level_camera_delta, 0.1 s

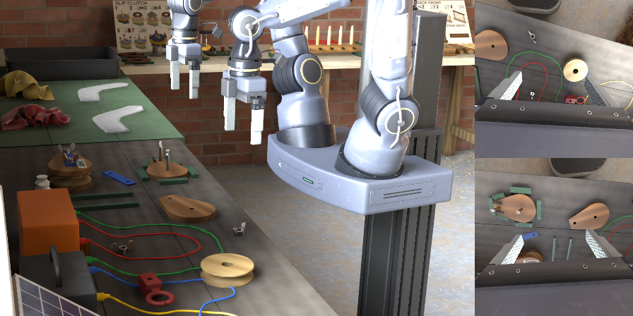R -122 421 1987, 0 100 0, 45 0 -89, 110. L 24 423 1593, 0 100 0, 45 0 -89, 110. Base. Camera 695, 1 29 96, 100 -3 0

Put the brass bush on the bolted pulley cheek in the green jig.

R500500498500500500500 L500501498500500500500 B525525500
